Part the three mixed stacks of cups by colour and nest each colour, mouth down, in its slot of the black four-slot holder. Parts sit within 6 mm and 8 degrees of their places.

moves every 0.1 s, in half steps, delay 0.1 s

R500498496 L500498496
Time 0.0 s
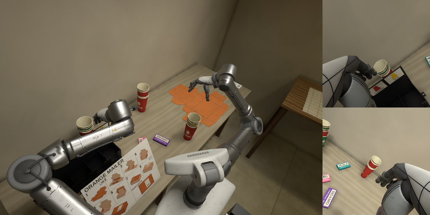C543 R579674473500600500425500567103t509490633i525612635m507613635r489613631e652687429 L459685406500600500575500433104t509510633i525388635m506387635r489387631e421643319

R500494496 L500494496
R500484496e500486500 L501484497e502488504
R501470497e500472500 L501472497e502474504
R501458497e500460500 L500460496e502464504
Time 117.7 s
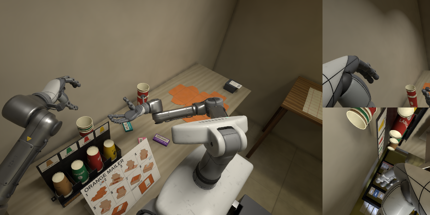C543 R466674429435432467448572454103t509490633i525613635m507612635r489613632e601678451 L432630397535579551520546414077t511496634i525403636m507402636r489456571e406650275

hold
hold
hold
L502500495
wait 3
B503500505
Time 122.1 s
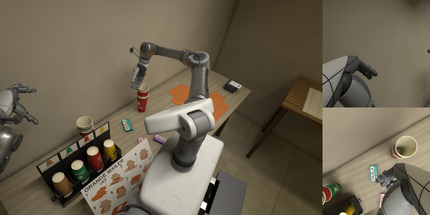C543 R479685499470560426505579561103t509490633i525613635m507612635r489613632e568624475 L400630379523579557540546421104t509510633i525390636m507387636r489456571e403650254

R531512607559482489500
R531516607559480489500
R529520603559480490500
R525530590557478494500
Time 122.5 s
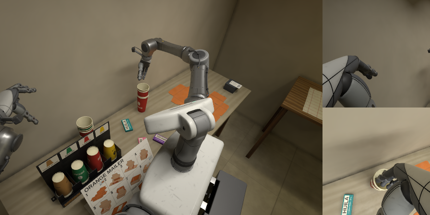C543 R488690526487589457500543590103t509490633i525613635m507612635r489613632e567622475 L400630379523579557540546421104t509510633i525391636m507387636r489456571e403650254

R521540574554480497500
R513550549547482501500
R509554524538486502500
R503546507526490504500
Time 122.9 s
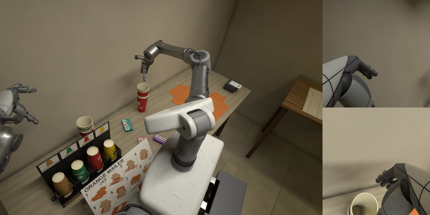C543 R492698541492599485490514599103t509490633i525613635m507612635r489613632e569623474 L400630379523579557539546421104t509510633i525391636m507387636r489456571e403650254

R499532498517492503500
R498516496
hold
hold
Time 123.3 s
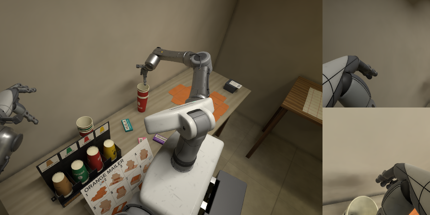C543 R493706543491600498484500599103t509490633i525613635m507612635r489613632e571624474 L400630379523579557540546421104t509510633i525390636m507387636r489456571e403650254

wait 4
L500498496
hold
hold
L502498495
R502500495
R502512495
R500528496
R500544496
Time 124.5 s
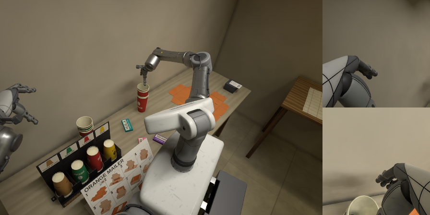C543 R493708543491600498484500599103t509490633i525613635m507612635r489613632e570626475 L400630379523579557540546421104t509510633i525391636m507387636r489456571e403650254

R500552496e475520507
R500550496e475520507
R500542496e478520505
R503532497
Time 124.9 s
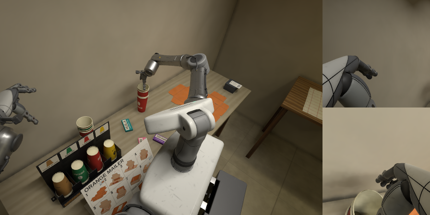C543 R492719543491600498484501599103t509490633i525613635m507612635r489613632e567629476 L400630379523579557540546421104t509510633i525391636m507387636r489456571e403650254

R503522497
R501508497
hold
hold
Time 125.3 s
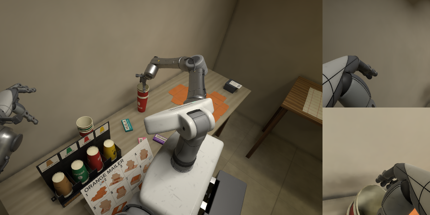C543 R492723543491600498484500599103t509490633i525613635m507612635r489613632e566631476 L400630379523579557540546421104t509510633i525391636m507387636r489456571e403650254

hold
R503502497502500499500t501506501i500493501m500497500r500497500
R503506497t501510501i500490501m500493500r500493500
Rt502511501i500489501m500491500r500491500
R501500497t501504500i500496500m500490500r500490500
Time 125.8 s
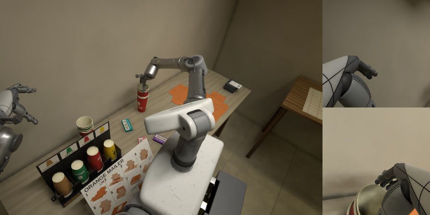C543 R492724543491600499484500599091t510498634i525604636m507607635r489608632e565631476 L400630379523579557540546421104t509510633i525391636m507387636r489456571e403650254

Rt500498500i500501500m500495500r500496500
R500498496m499500500r500496500
Rt500506501i500498500r500496500
Rt500510501i499495501m500499500
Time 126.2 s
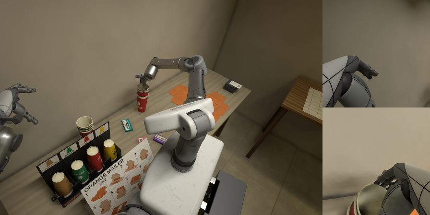C543 R492724543492600499484500599089t510497634i525603636m507602635r489601632e565631476 L400630379523579557540546421104t509510633i525391636m507387636r489456571e403650254

Rt500509500
Rt500506500r500499500
Rt499505500i500495500m500498500
Rt499505500
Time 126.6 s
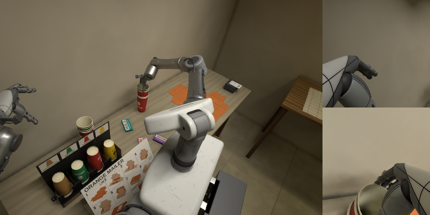C543 R492725543492600499484500599084t511502634i525602636m507602635r489598632e565631476 L400630379523579557540546421104t509510633i525391636m507387636r489456571e403650254

R501496497t499506500m500497500
R501494497t499507500i500496500
R501484497t499507500i500495500m500497500
R500472496t499507500m500497500
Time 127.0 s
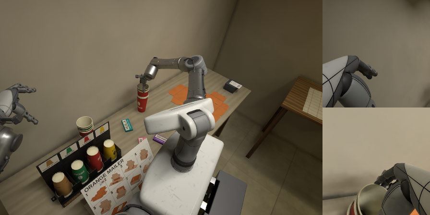C543 R492724543492600499484500599081t511503634i525600635m507600635r489598632e566631476 L400630379523579557540546421104t509510633i525391636m507387636r489456571e403650254

R500454496t499507501m500497500
R502440495t499506501
R503442497t499506501
R501456497t499506500i500496501
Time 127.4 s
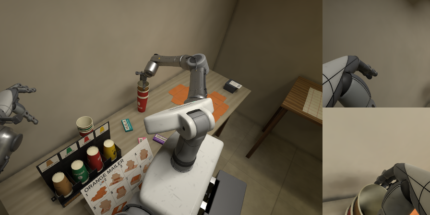C543 R492716543492600499484500599079t511504634i525599635m507599635r489598632e568628475 L400630379523579557540546421104t509510633i525391636m507387636r489456571e403650254

R499476498t499506500
Rt499506500m500497500
Rt498505500
Rt498505500
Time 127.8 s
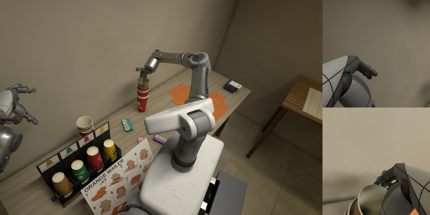C543 R492711543492600499484500599077t511505634i526598636m507599635r489598632e569626475 L400630379523579557540546421104t509510633i525391636m507387636r489456571e403650254

R502494495t498505500
R502484495t498505500 L505502498
R502468495t498505500 L508508503
R501440497t498505500 L510514508502500499500
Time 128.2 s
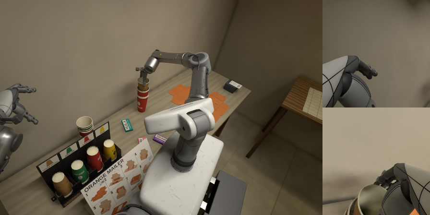C543 R492709543492600499484500599076t511505634i526598636m506598635r489598632e570625475 L400630379523579557540546421104t509510633i525391636m507387636r489456571e403650255

R501414497t498505500 L510514508
R498396492497500499500t498505500 L510514507
R494390483493502499500t498505500 L509512505501500502500
R482406464483506497500t497505500i500497500
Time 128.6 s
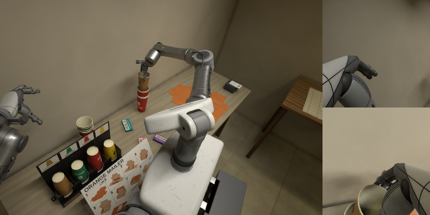C543 R492691542492600498484501599076t511506634i525598636m506598635r489598632e574619473 L402634382523578558540547421104t509510633i525391636m507387636r489456571e403653256

R470428448472510495500t497505500 L504502498
R455458426460514494500t497505500e444490508
R445478409451516494500t497505500i499497500m500497500
R443488399445518494500t497505500
